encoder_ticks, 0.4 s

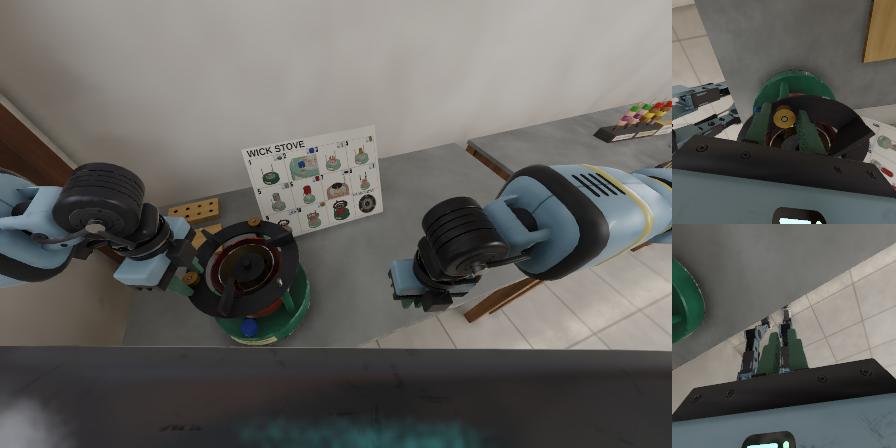R joints 108 41 -99 139 -96 83 -86, 295 -142 202, 2 1 -100, 6 -100 -1, 12. L joints 91 68 -77 136 -94 94 156, 327 280 222, 0 0 -100, 100 -3 0, 35. Torso joints 482. Base. Camera 136 1 619, 64 0 -77, 1 -100 0
3275,2518,916,3627,955,2994,1073,12,3089,2824,1172,3596,980,3116,3818,35,482,0,0,2048

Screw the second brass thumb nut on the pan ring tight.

3275,2518,916,3627,955,2994,1073,12,3089,2824,1174,3595,982,3118,3815,19,482,0,0,2048
